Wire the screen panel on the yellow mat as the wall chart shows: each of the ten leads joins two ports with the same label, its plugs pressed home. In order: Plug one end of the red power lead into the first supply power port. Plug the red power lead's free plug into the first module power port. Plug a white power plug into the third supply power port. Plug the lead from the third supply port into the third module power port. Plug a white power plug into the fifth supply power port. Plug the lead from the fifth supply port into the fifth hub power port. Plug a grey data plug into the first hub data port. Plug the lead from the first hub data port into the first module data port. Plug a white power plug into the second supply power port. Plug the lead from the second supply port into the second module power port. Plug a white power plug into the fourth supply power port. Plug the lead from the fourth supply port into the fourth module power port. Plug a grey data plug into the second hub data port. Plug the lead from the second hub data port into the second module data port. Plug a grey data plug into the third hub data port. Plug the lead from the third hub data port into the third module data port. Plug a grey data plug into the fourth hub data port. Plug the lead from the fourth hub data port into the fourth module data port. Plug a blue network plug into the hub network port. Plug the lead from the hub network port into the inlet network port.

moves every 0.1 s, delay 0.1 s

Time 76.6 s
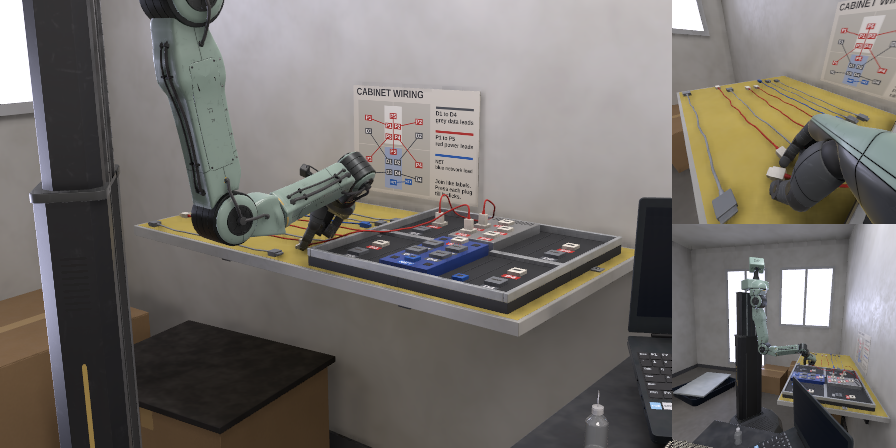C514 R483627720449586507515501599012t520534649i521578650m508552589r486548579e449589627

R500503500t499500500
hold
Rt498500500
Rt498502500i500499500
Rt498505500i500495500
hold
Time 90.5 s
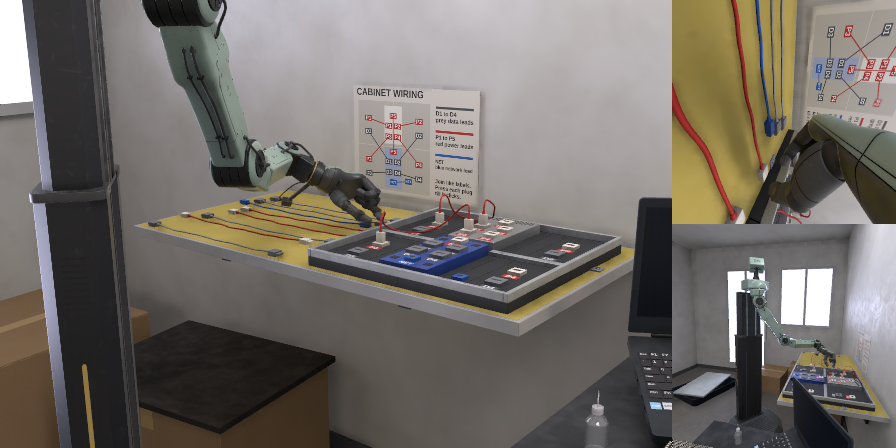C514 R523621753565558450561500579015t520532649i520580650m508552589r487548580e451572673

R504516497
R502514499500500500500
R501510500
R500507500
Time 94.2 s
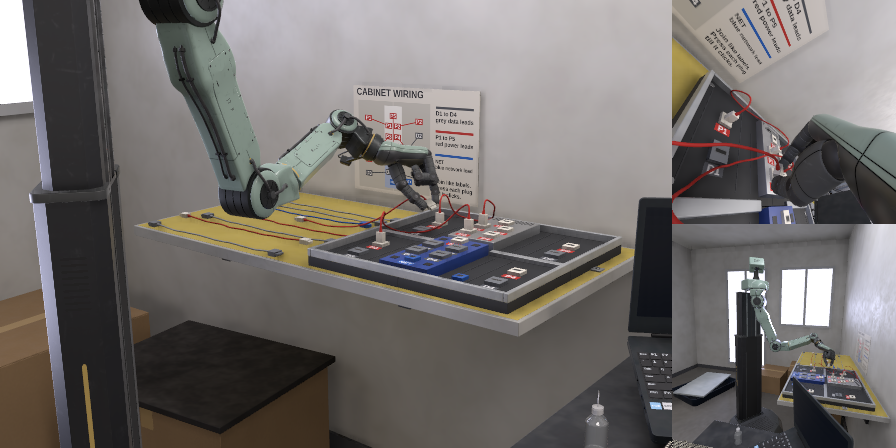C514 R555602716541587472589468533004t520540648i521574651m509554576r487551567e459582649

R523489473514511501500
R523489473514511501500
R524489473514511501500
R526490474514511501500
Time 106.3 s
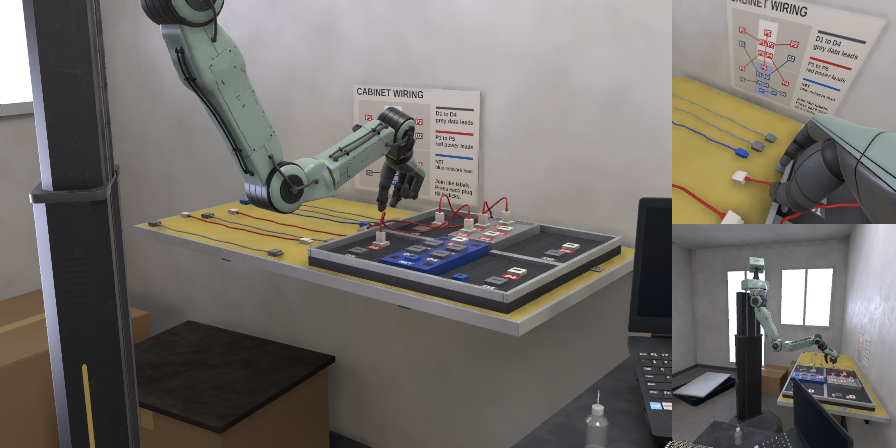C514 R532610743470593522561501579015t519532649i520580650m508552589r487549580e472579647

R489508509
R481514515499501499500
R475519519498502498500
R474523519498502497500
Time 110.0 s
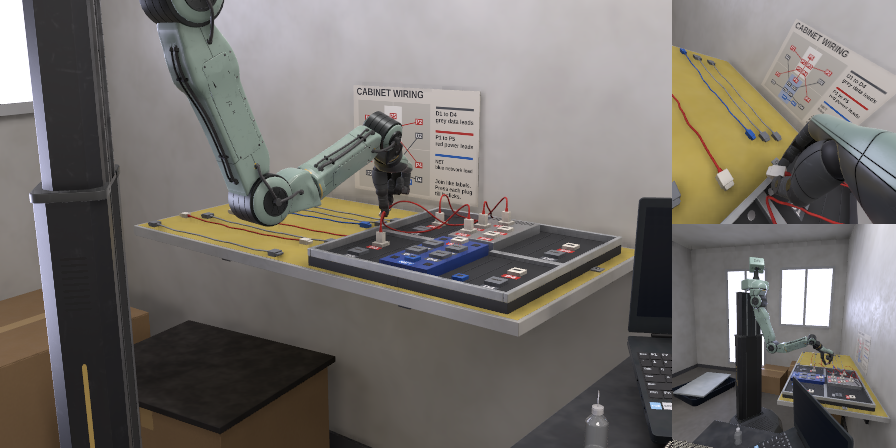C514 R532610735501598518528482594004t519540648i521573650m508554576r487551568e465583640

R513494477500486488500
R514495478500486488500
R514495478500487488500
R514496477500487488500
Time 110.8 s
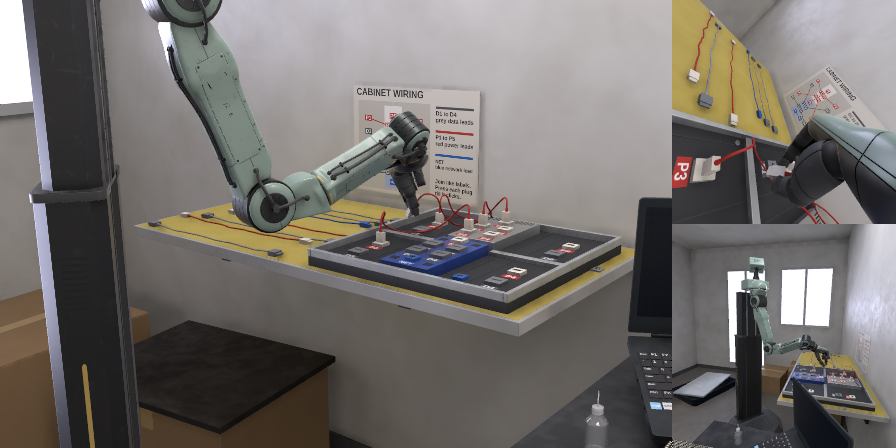C514 R544606716528593526482479596004t519540648i521573650m508554576r487551568e468584632

R515496477500487488500
R515497476500486488500
R515498477500486488500
R515498477500487488500
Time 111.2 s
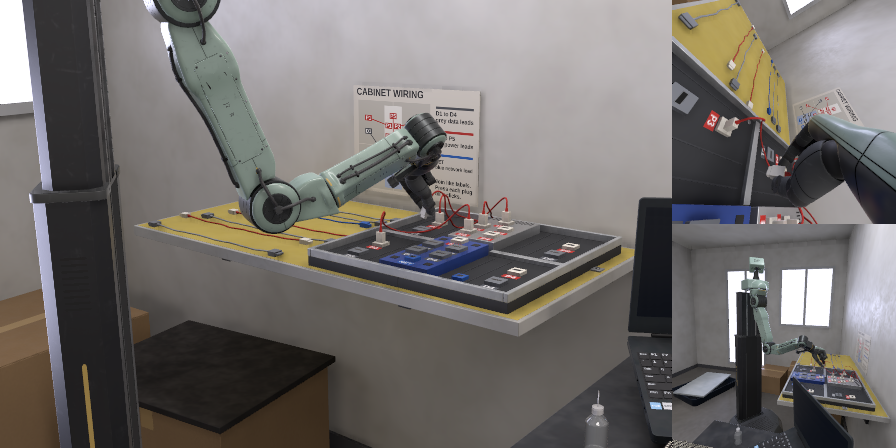C514 R552603705540585535456484588004t519540648i521573650m508554576r487551568e471583629

R515498477500487488500
R515498476500486488500
R516500476500487488500
R519505477500489490500
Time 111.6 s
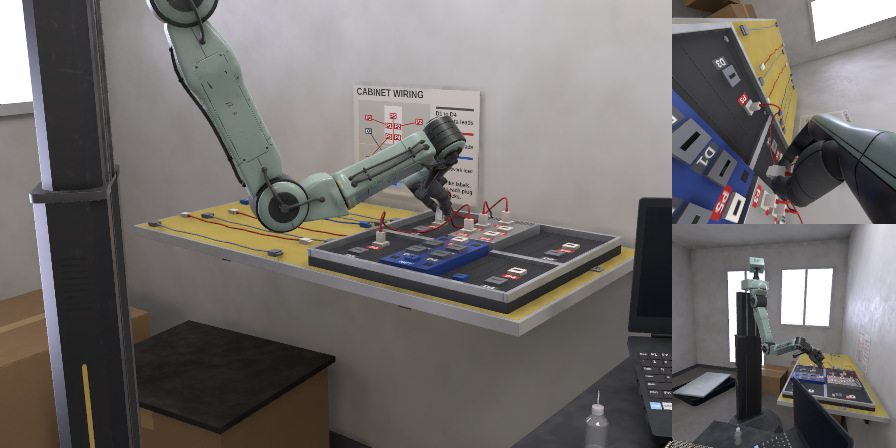C514 R559602695547576545436494577004t519540648i521573650m508554576r487551568e476582626

R519511479500491492500
R513514488
R506515498
R502510502
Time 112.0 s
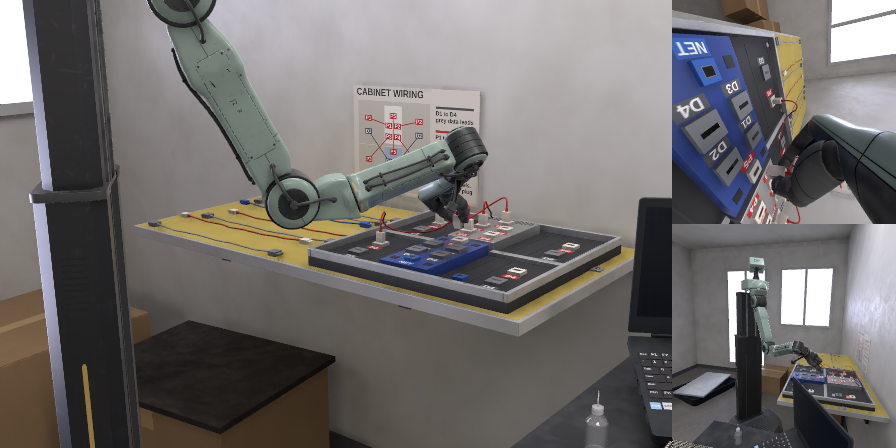C514 R566606687549570552426501567004t519540648i521573650m508554576r487551568e481580624

R500505501
hold
hold
hold
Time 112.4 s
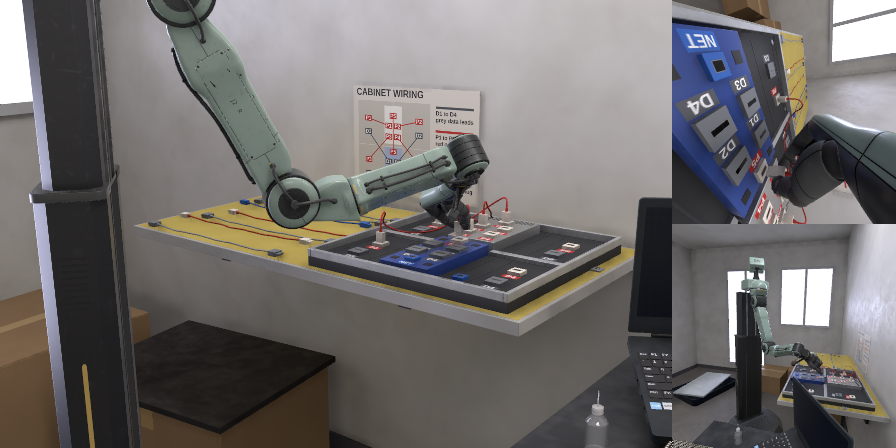C514 R567609687549570552426502568004t519540648i521573650m508554576r487551568e481580624

hold
hold
R500501500501500501500
R501502499503500502500
R501502498504501503500
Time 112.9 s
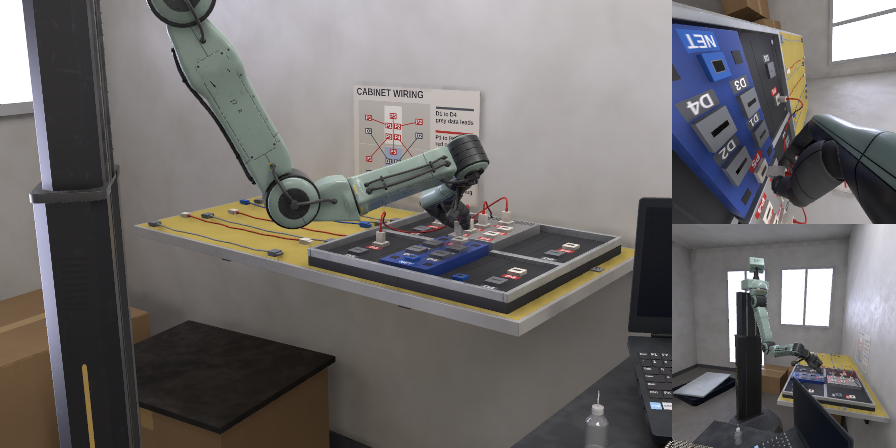C514 R567609687549570552426501568004t519540648i521573650m508554576r487551568e481580624

R501502499503501504500
R500502500
R500501500
R500502500
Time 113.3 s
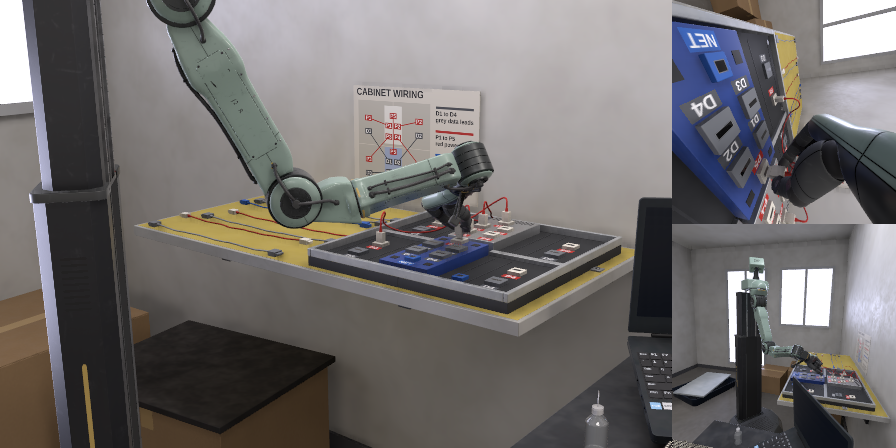C514 R567610687546570554427495568004t519540648i521573650m508554576r487551568e482580623

R500503500501500500500
R501503500501501501500
R501503500501502501500
R500502500501501501500
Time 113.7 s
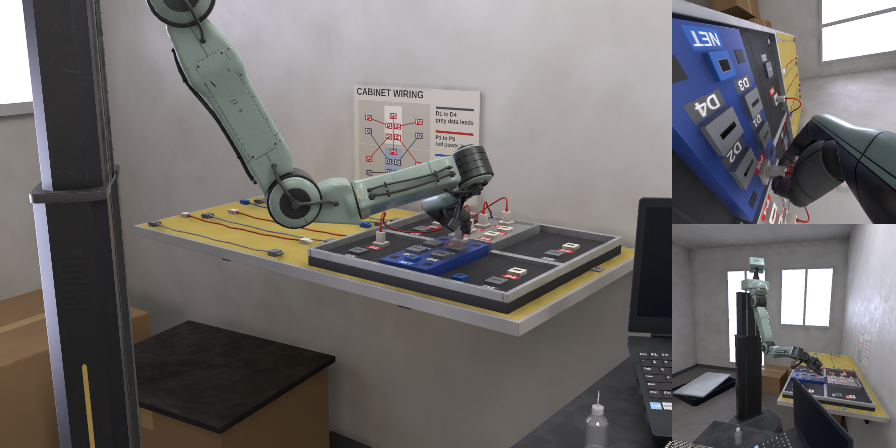C514 R567611687546570555428494569004t519541648i521573650m508554576r487551568e482580623

hold
Rt504517495r500501499
hold
hold
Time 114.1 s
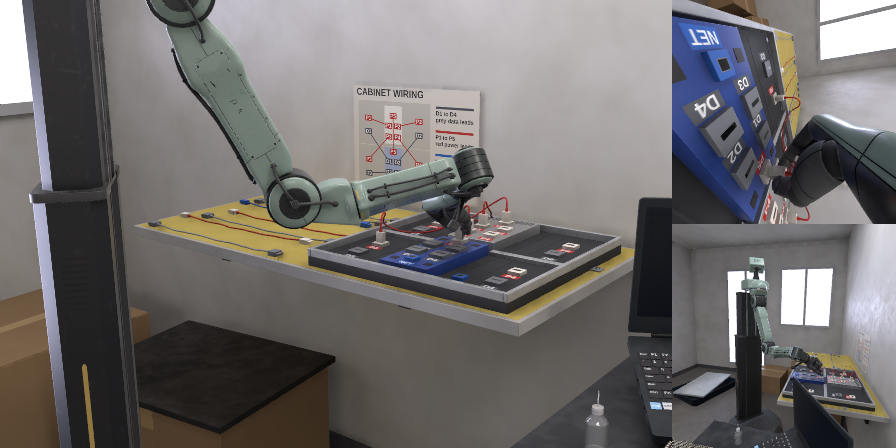C514 R567611687546570555428492569003t519541648i521573650m508554576r487551568e482580623

Rt505527490i505474490r500500501
Rt507538482i508463482
R500502501498498501500t507538482i507462481
R501502501498497501500i506461480
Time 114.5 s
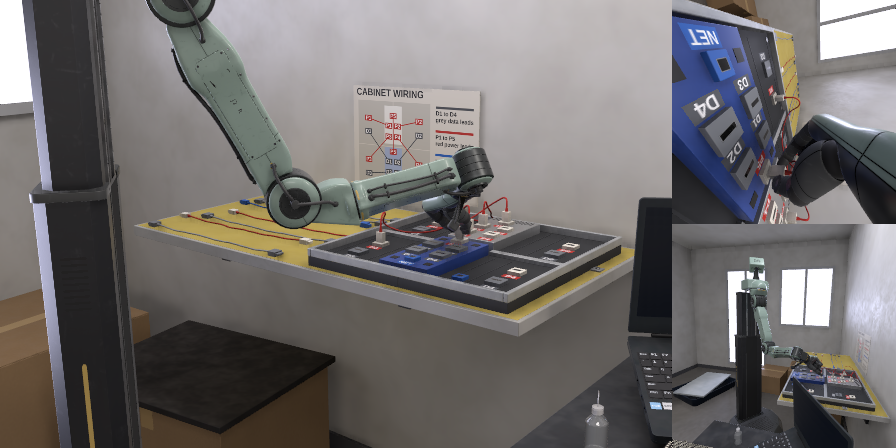C514 R567611687546570555428492569002t519542648i523573650m508554576r487552568e482580623

R502504501500499502500i508462481r500500499
R502506501502502504500
R501509501
R501510501
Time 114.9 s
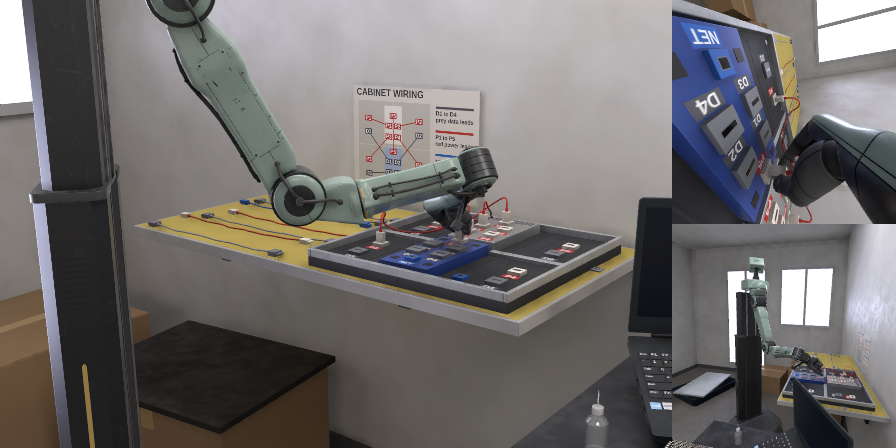C514 R568612687543571556428490568001t517543648i521573650m508554576r487552567e484578623

R501509501
hold
hold
hold
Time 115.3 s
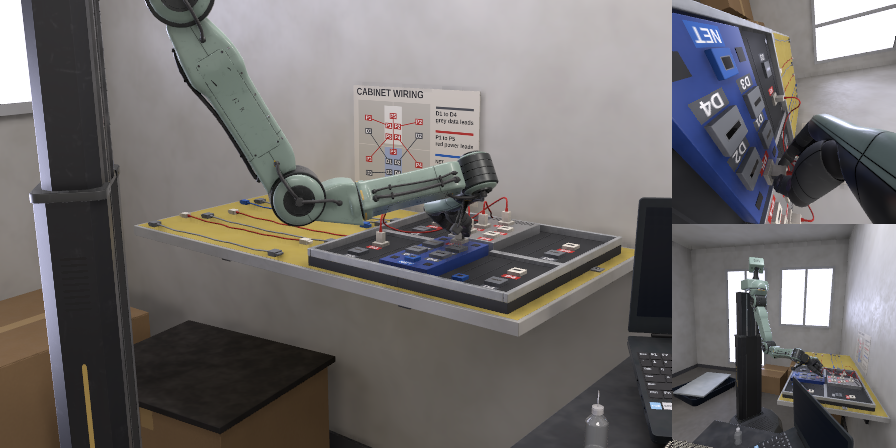C514 R568613687543571556428489569002t517543648i521573650m508554576r487552567e484579623

R501504501499499499500t510537483
R500502501497498498500
R500501501497498498500
R500501501498498498500
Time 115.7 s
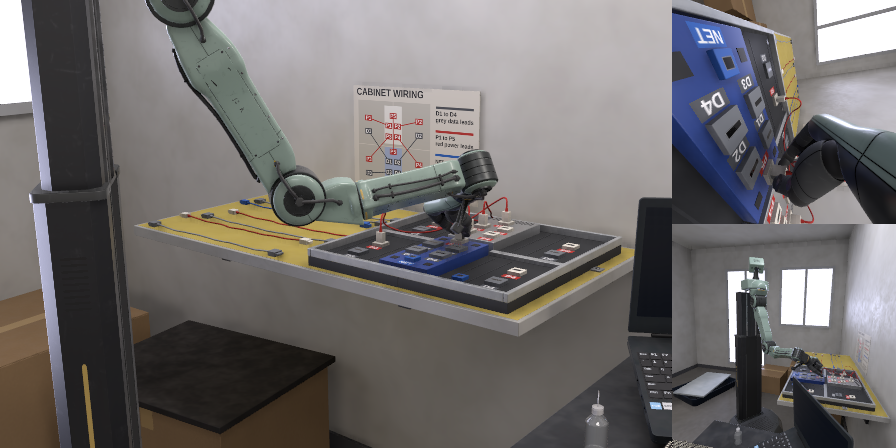C514 R568613687543571555427492568002t518542648i521573650m508554576r487552567e484579623

hold
R499501501
hold
hold
Rt504520493i503479493
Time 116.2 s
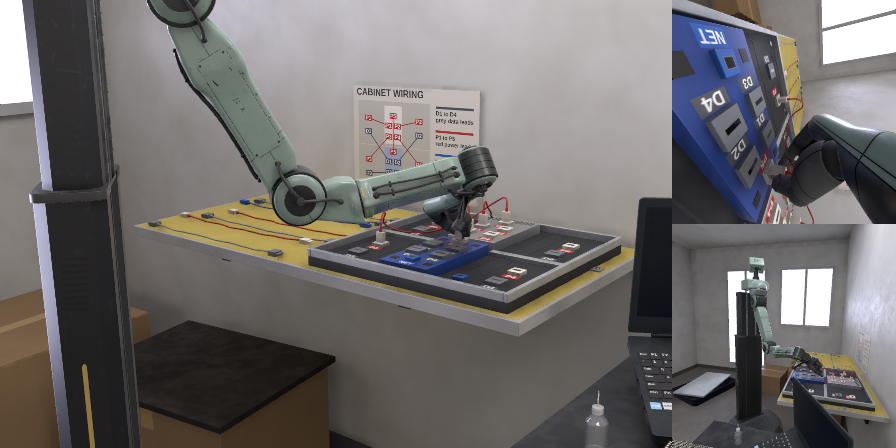C514 R568613687543572555426494567002t519542648i521573650m508554576r487552567e484579624

R500501500t500499500i500499500
Ri500501500
hold
R500500501t501500500i500500499
Ri500501500
Rt500496500i499504500m500500501r500500501
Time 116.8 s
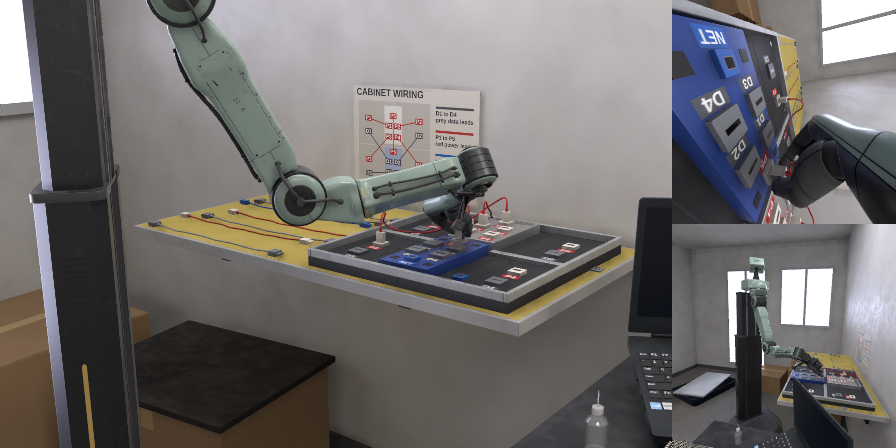C514 R567613687543572555426494567006t519539648i521575650m508554576r487552567e484579624

Rt500492500i499506500m500499506r500498505
Ri499504500m500499505r500497508
Rt501497500i500501500m500499509r500497508
R500500499i500499500r500499506
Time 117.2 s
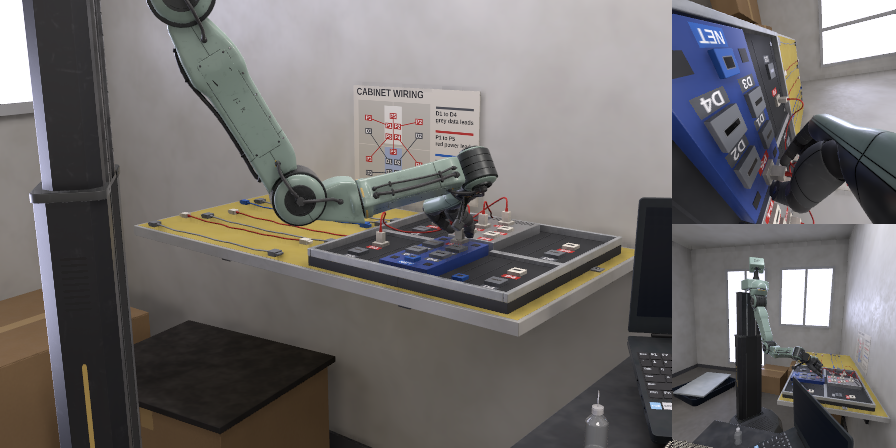C514 R567613687543572555426494567015t519533648i520581650m508553581r487550572e484579624

Rt500501500m500500506r500500504
R499499500i500499500r500500503
R499498500m500500503
hold
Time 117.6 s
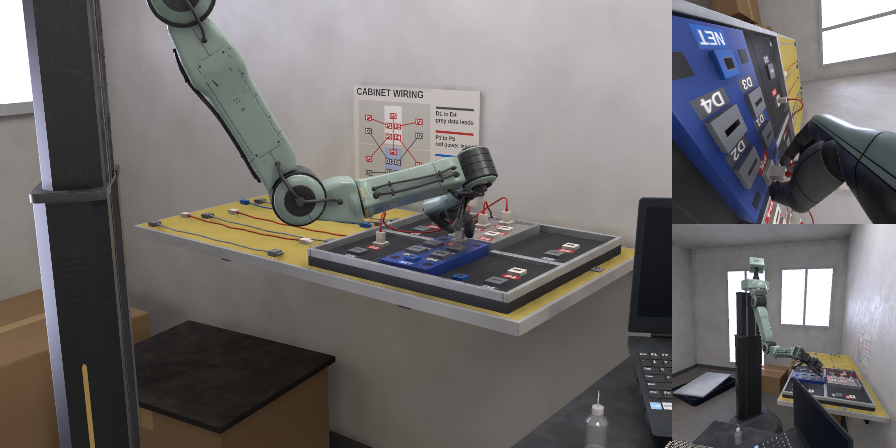C514 R567613687543572555426494567014t519533648i520580650m508552588r487548579e484579624

hold
hold
R497495496t500496500i499504500
R494489492
R492482490
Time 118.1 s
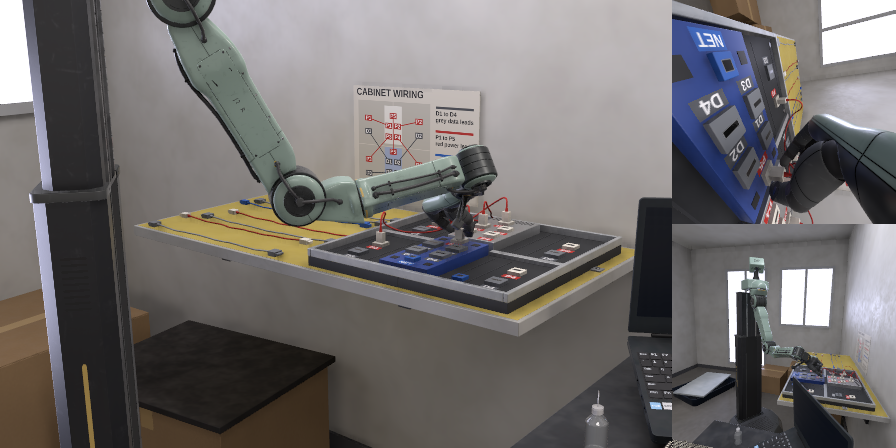C514 R567612686543572555426494567015t519532648i520580650m508552590r487548579e483579623

R490477492500501499500i500501500
R481478503500505499500
R470483516499510499500
R467489523499514498500
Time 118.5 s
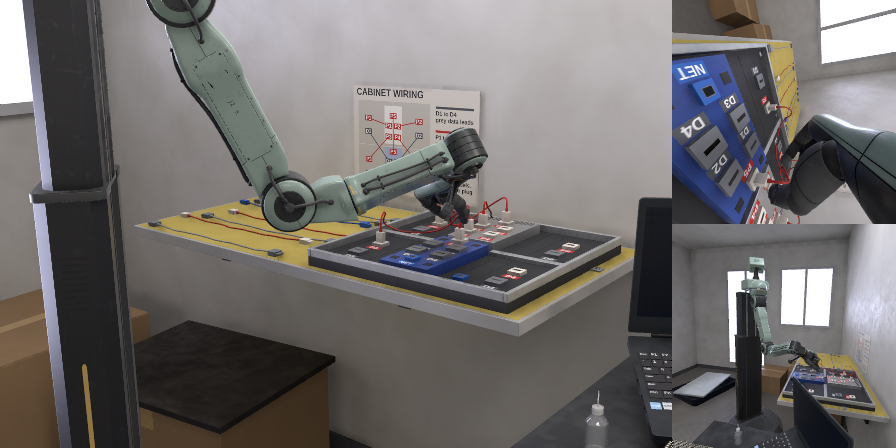C514 R561603684546571553428495569019t519529648i520583650m508552590r487548579e478582622

R468494524500516498500
R469498523500517498500
R470499522500517497500
R470499522501517497500
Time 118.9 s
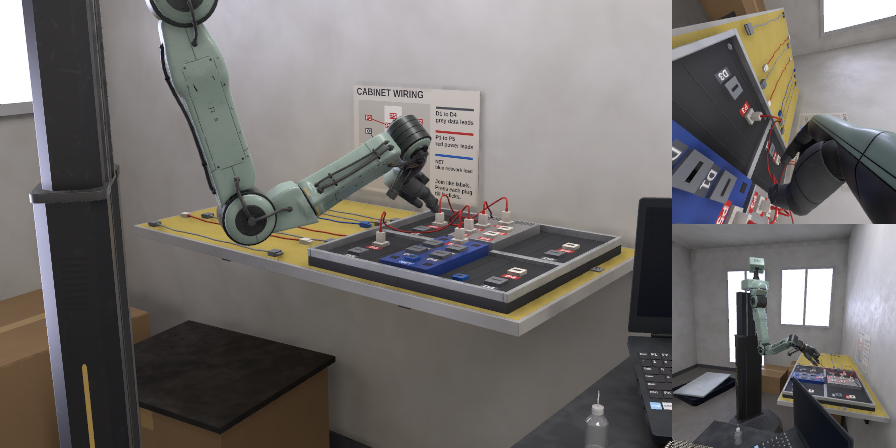C514 R548600693559571539446498584019t519529648i520583650m508552590r487548579e458588623

R470499522501517497500
R471500522500517497500
R473500521500516497500
R475500520500514497500
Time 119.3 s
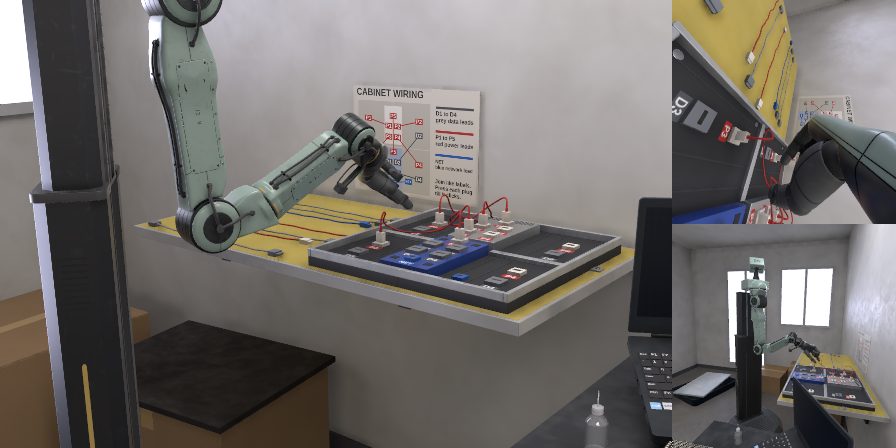C514 R535599702570568521471500596019t519529648i520583650m508552590r487548579e442590619

R476501519500513498500
R476501519500514498500
R476501519500514498500
R477501519500513498500
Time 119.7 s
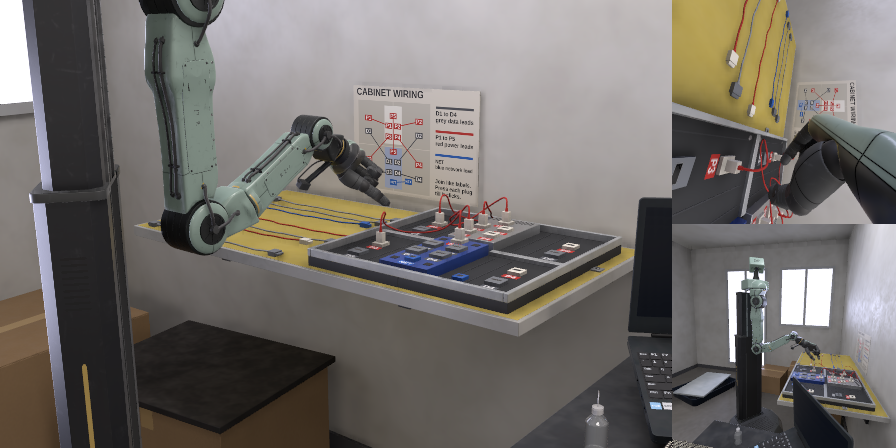C514 R525599710575566504493502600019t519529648i520583650m508552590r487548579e437590616

R477503519500514498500
R475505520500515498500
R474505522500516498500
R474506522499517498500
